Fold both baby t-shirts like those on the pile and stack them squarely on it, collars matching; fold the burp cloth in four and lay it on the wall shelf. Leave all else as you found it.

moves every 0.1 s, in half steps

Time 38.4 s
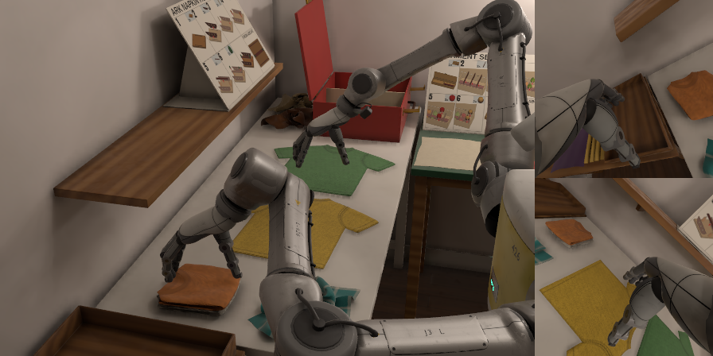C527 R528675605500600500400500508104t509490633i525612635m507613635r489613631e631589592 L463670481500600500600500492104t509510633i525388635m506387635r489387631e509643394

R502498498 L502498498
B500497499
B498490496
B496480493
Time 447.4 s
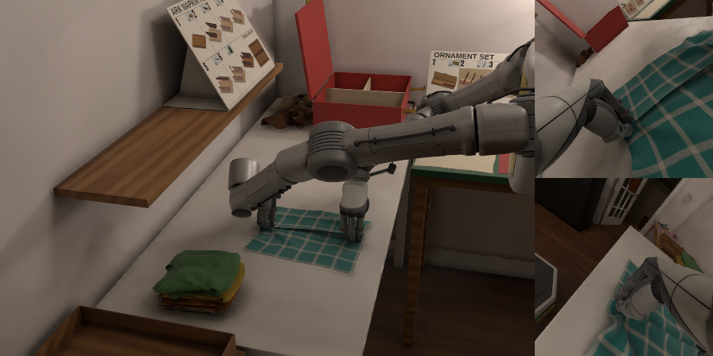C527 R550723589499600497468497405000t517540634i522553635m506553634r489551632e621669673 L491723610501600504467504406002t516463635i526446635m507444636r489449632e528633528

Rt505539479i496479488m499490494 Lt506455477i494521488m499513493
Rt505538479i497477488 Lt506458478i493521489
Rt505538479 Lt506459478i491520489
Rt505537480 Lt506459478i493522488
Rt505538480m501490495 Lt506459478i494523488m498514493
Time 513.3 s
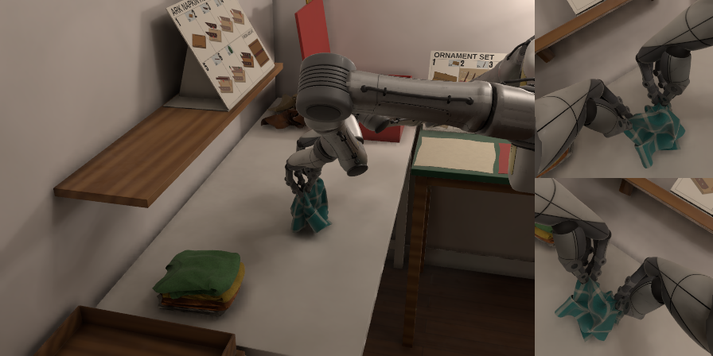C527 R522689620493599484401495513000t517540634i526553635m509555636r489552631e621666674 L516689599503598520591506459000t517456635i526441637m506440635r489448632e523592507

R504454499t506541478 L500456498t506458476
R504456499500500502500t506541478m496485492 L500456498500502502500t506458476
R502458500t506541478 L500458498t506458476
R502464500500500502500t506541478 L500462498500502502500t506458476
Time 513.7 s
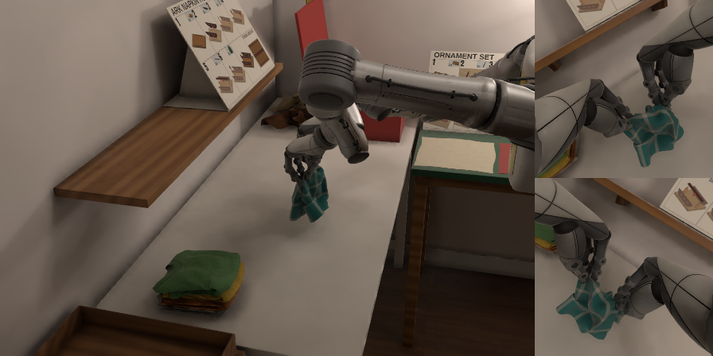C527 R522681620491598484401493513000t517540634i526553635m507555636r489552631e619663675 L516681599502598520591507458000t517456635i526441637m506440635r489448632e524586505

R504474501t505541478e493482509 L502474498500502500500t506458476e507478497
R504484499t505541478 L502484498t506458476e504486501
Rt505541478 Lt506458476e502496502
Rt505540478 Lt506458476
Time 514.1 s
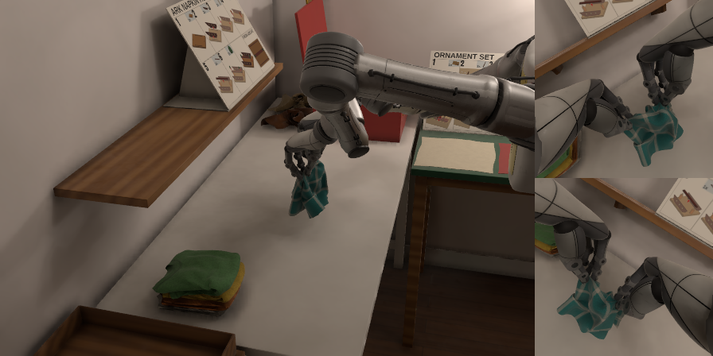C527 R522678620491598484401493513000t517540634i526553635m507555636r489552631e618661677 L516678599502598520590507457000t517456635i526441637m506440635r489448632e525582504

Rt505540478 Lt506458476
Rt505541478 Lt506458476
Rt505541478 Lt506458476
Rt505541478 Lt506458476
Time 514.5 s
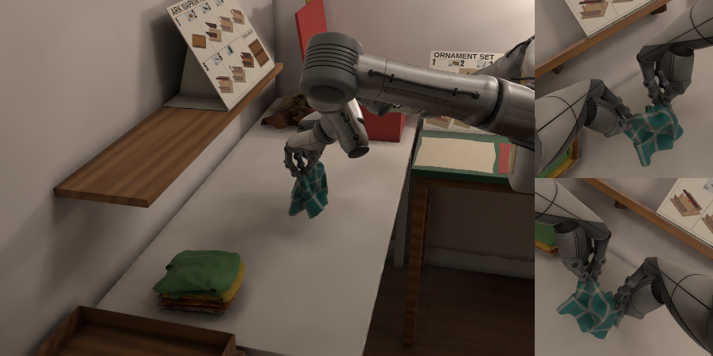C527 R522678620491598484401493513000t517540634i526553635m507555636r489552631e618661677 L516678599502598520590507457000t517456635i526441637m506440635r489448632e525582504

Rt505540478 Lt506458476
Rt505540478 Lt506458476
Rt505541478 Lt506458476
Rt505541478 Lt506458476
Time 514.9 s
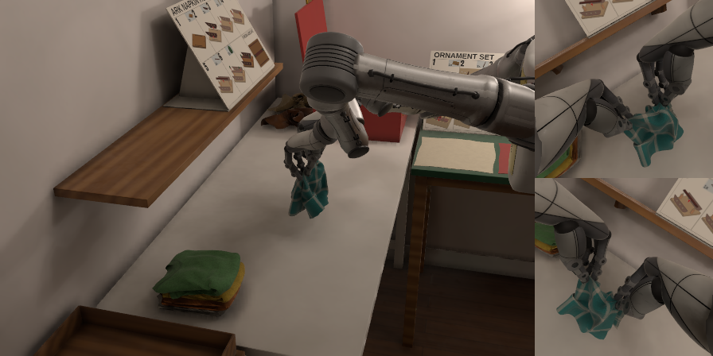C527 R522678620491598484401493513000t517540634i526553635m507555636r489552631e618661677 L516678599502598520590507457000t517456635i526441637m506440635r489448632e525582504

R502498500t505541478 Lt506458476
Rt505540478 Lt506458476
Rt505540478 Lt506458476
Rt505541478 Lt506458476
Rt505541478 Lt506458476
Rt505541478 Lt506458476
R500498500500500502500t505540478 L500498498502500502500t506458476
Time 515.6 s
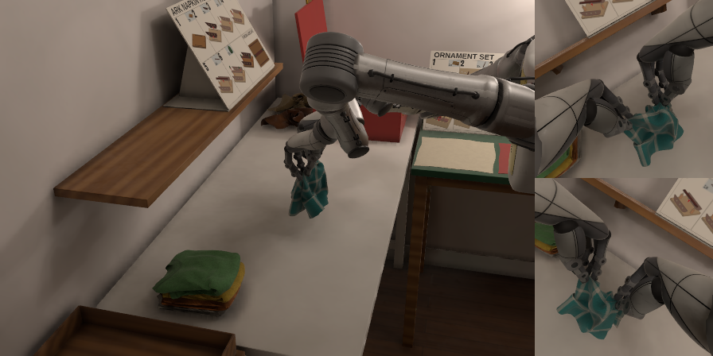C527 R522678620491598484401493513000t517540634i526553635m507555636r489552631e618661677 L516678599502598520590507457000t517456635i526441637m506440635r489448632e525582504

R496496501501500506500t505540478 L494496499503500507500t506458476
R490494501502500512500t505541478 L488494500504500513500t506458476
R482490501503502521500t505541478 L482492501508500517500t506458476
R477490503504504525500t505540478 L478490501509500522500t506458476
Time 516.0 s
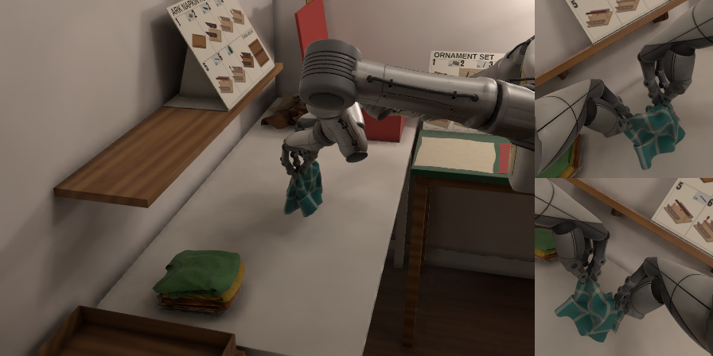C527 R518677621481597485402483514000t517541634i526553635m507555636r489552631e619663676 L512677600493597524589517458000t517456635i526441637m506440635r489448632e524585503

R477490503504504525500t505540478 L475490503511500524500t506458476e494528499
R477490503504502527500t505540478 L475490503511500524500t506458476e494526499
R477490503504502527500t505540478 L475490503511500524500t506458476e494526497
R477492503504502527500t505540478 L475492503511500524500t506458476
